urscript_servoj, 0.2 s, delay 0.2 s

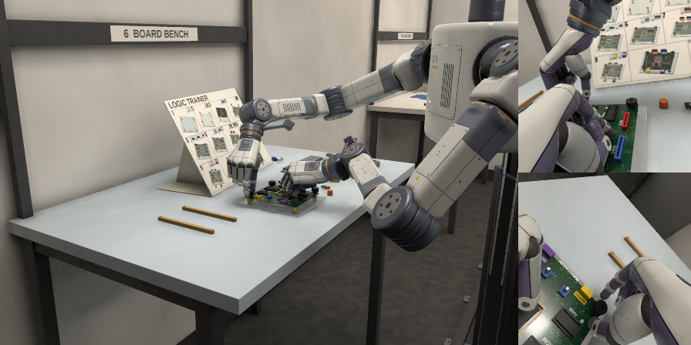R joints 55 43 -63 89 87 -61 -37, 565 -146 39, 0 0 -100, 32 95 0, 16, tips 16 25 124, 15 68 125, 6 44 74, -10 40 66, -22 39 59. L joints 38 8 -84 104 -20 -67 98, 450 -180 30, 31 -51 -80, -92 5 -39, 0, tips 21 -44 81, 17 -51 125, 6 -44 74, -10 -40 66, -22 -39 59. Torso joints 674. Base. Camera 573 1092 433, -3 -96 -27, -100 3 0
servoj([0.9651, 0.7426, -1.0927, 1.5467, 1.5134, -1.0588, -0.6449]) # right
rq_move(214) # right
set_thumb([0.016, 0.025, 0.124]) # right
set_index([0.015, 0.068, 0.125]) # right
set_middle([0.006, 0.044, 0.074]) # right
set_ring([-0.010, 0.040, 0.066]) # right
set_little([-0.022, 0.039, 0.059]) # right
servoj([0.6604, 0.1468, -1.4633, 1.8177, -0.3578, -1.1702, 1.7167]) # left
rq_move(255) # left
set_thumb([0.021, -0.044, 0.081]) # left
set_index([0.017, -0.051, 0.125]) # left
set_middle([0.006, -0.044, 0.074]) # left
set_ring([-0.010, -0.040, 0.066]) # left
set_little([-0.022, -0.039, 0.059]) # left
set_torso([0.674])
set_base([0.000, 0.000, 0.0000])

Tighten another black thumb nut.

servoj([0.9663, 0.7383, -1.0914, 1.5334, 1.5197, -1.0615, -0.6549]) # right
rq_move(240) # right
set_thumb([0.015, 0.032, 0.124]) # right
set_index([0.016, 0.059, 0.126]) # right
set_middle([0.006, 0.043, 0.074]) # right
set_little([-0.021, 0.039, 0.059]) # right
servoj([0.6568, 0.1416, -1.4676, 1.7794, -0.3442, -1.1554, 1.7196]) # left
set_index([0.015, -0.056, 0.126]) # left
set_torso([0.673])
set_base([0.000, 0.000, -0.0002])
